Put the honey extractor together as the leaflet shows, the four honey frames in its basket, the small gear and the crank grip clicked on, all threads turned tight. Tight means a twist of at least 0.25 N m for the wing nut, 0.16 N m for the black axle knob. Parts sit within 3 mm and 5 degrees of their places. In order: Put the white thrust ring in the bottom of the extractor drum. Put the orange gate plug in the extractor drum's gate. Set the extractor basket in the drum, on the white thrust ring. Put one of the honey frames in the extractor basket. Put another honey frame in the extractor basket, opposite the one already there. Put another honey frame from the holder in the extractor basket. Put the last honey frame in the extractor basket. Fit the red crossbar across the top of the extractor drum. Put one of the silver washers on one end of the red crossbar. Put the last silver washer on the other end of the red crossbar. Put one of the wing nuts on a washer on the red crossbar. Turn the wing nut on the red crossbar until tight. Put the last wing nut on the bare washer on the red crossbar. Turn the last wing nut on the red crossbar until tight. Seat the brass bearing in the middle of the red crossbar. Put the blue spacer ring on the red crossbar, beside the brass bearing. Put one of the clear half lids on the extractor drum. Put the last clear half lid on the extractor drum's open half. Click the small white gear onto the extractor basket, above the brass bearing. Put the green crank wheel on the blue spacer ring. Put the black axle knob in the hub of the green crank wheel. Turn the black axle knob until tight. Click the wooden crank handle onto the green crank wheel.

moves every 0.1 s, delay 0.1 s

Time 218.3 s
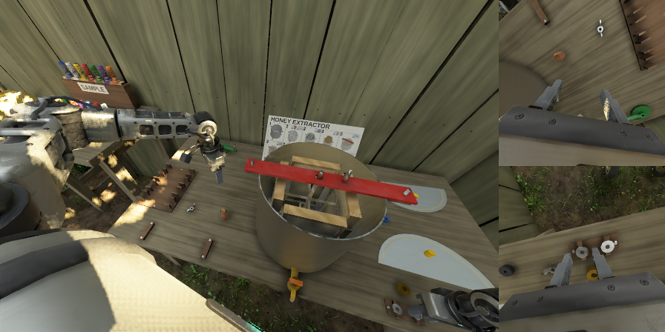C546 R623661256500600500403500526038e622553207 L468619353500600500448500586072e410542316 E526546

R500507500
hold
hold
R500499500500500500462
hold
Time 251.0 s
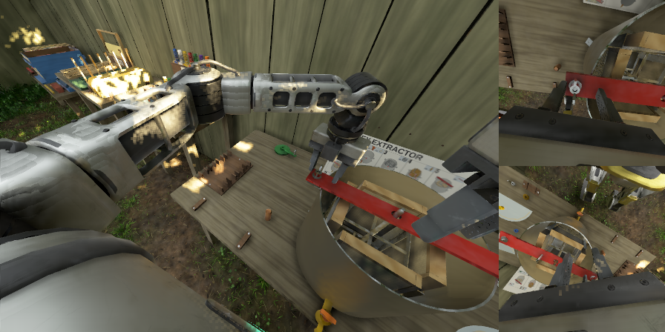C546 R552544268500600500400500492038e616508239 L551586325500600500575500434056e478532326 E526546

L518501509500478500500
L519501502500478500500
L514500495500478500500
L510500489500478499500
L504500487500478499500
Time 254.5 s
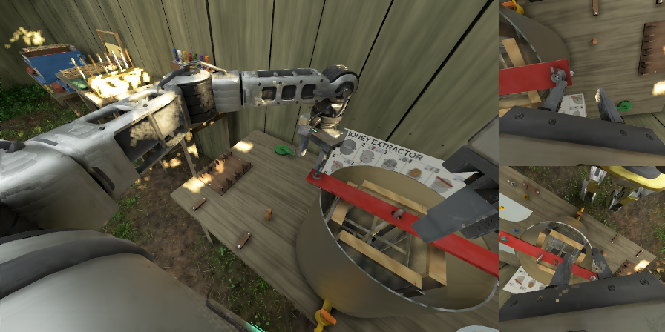C546 R552544268500600500400500492038e615508239 L545586338500600500445500584056e473533327 E526546

L505500482500478500500
L498500478500478500500
L490500477500478500500
L485500479500478500500
L482501481499478500500
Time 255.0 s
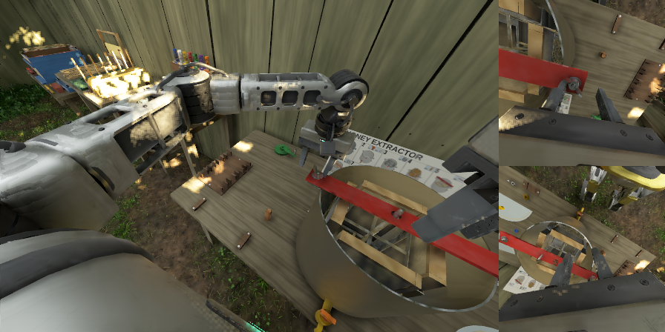C546 R552544268500600500400500492038e615508239 L544586329500600501416500555056e472533327 E526546

L480501489499478500500
L480500498499478500500
L486500506500478501500
L492500511500478501500
L497501514500477501500
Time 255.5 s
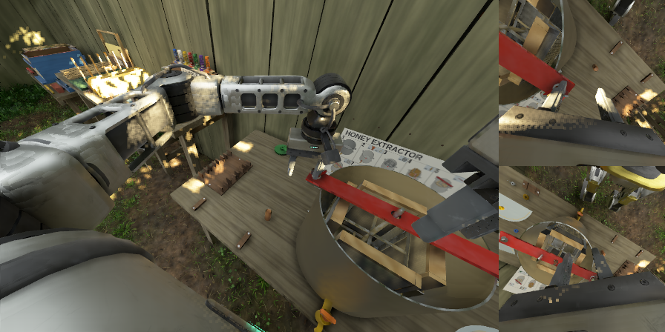C546 R552544268500600500400500492038e616508239 L536586325500600500402500518056e464534329 E526546

L501501516501477500500
L508500509500478500500
L515499503500478500500
L519500495500478500500
L519500490501478500500
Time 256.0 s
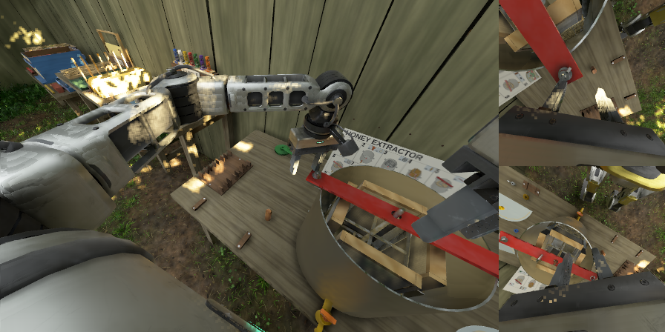C546 R552544268500600500400500492038e616508239 L539587330500600500403499476055e467535329 E526546

L517500482500478500500
L514500482500480499500
L512500494500488499500
L510501508
L506504511500499500500
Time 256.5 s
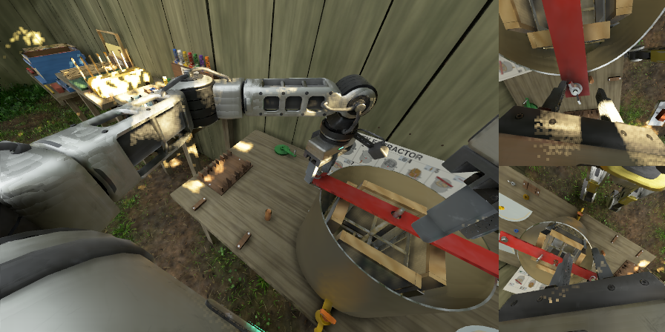C546 R552544268500600500400500492038e615508239 L547587325500600500416500446056e474535327 E526546

L503505504
L501503500
L500501500
hold
hold
L500500500500500500460
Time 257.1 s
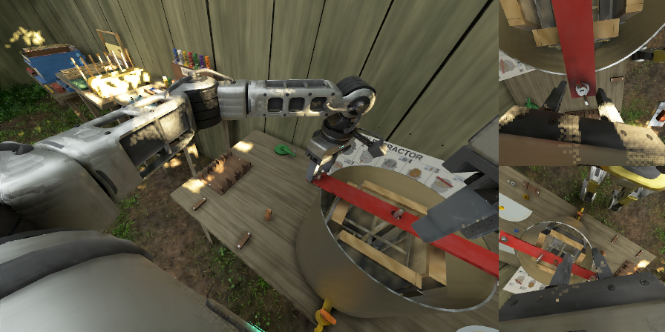C546 R552544268500600500400500492038e615508239 L548588327500600500416500446056e476535326 E526546

L500500500500500500460
L500500500500500500462
hold
hold
hold
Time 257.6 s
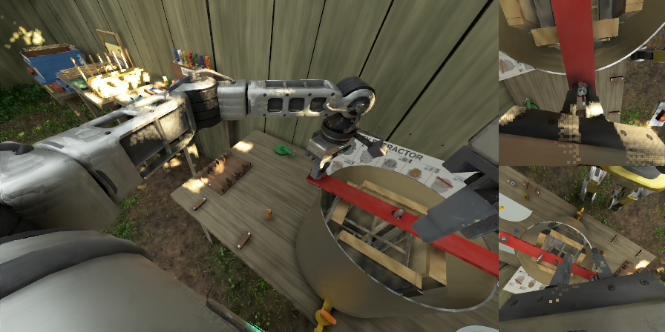C546 R552544268500600500400500492038e616508239 L548588327500600500416500446016e476536326 E526546

L501500500500504500500
L501500500500523500500
L501500500500544500500
L501500500500554500500
L501500500500556500500
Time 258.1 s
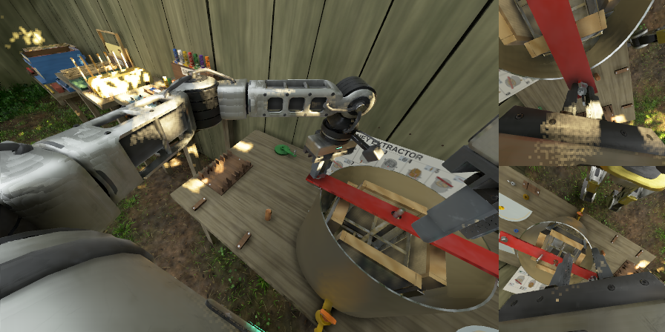C546 R552544268500600500400500492038e616508239 L548588327500600500403500476016e476535326 E526546

L500500500500556500500
L500500500500554500500
L500500500500543500500
L500500500499532500500
L500500500499526500500
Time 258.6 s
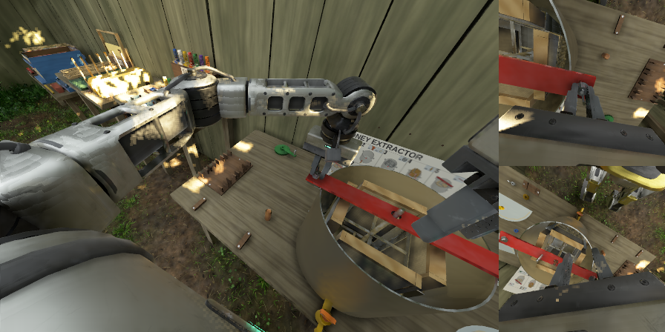C546 R552544268500600500400500492038e615508239 L548588327500600500424500566016e476534326 E526546

L500500500500525500500
L500500500500525500500
L500500500500524500500
L500500500500524500500
L500500500500525500500
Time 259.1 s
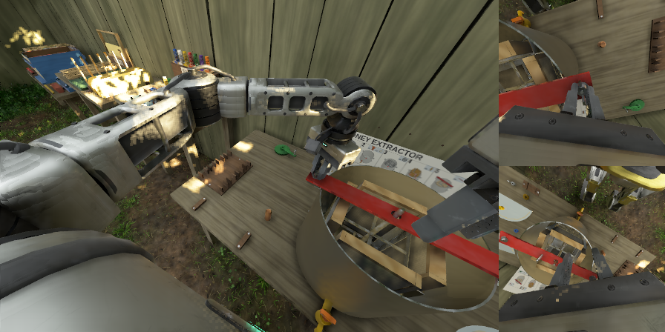C546 R552544268500600500400500492038e615508239 L548588327500600500462500593016e476534326 E526546

L500500500500525500500
L500500500500524500500
L500500500500519500500
L500500500500494500500
hold
